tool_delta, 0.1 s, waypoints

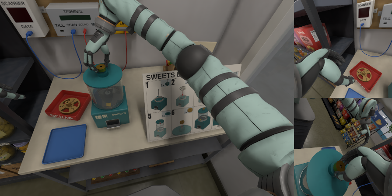R -149 281 384, 1 100 0, -75 1 -67, 25, tips 12 21 104, 18 59 105, 4 57 104. L -369 289 257, 26 82 51, 90 -1 -44, 46, tips 13 -10 105, 18 -68 105, 3 -69 105. Base. Head -19 42. Camera 567, 3 75 66, 100 -4 0

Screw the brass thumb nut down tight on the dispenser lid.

R502500500500499565485t503516496i499489497m500498500 L500501499500500500501t500500500i500500500m500500500 B500500500 E501500
